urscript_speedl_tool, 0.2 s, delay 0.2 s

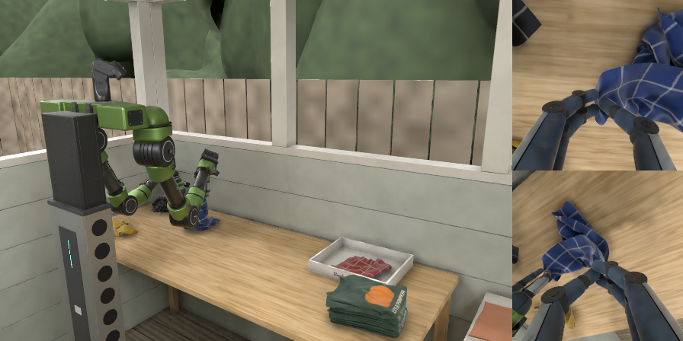R -287 656 2080, -7 99 8, 50 11 -86, 0, tips 0 -5 146, 12 1 147, -12 3 148. L -431 766 2202, 2 100 5, 77 2 -63, 0, tips 0 10 146, 12 -7 148, -12 -4 147. Base. Camera 1659, -1 25 97, 100 2 0

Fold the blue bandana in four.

speedl(in_tool([0.000, 0.000, 0.000, 0.00, 0.00, 0.00]), a=5) # right
rq_move(255) # right
set_thumb([0.000, 0.000, 0.000]) # right
set_index([0.000, 0.000, 0.000]) # right
set_middle([0.000, 0.000, 0.000]) # right
speedl(in_tool([0.000, -0.002, -0.003, 0.00, 0.00, 0.00]), a=5) # left
rq_move(255) # left
set_thumb([0.000, 0.000, 0.000]) # left
set_index([0.000, 0.000, 0.000]) # left
set_middle([0.000, 0.000, 0.000]) # left
set_base([0.000, 0.000, 0.00])
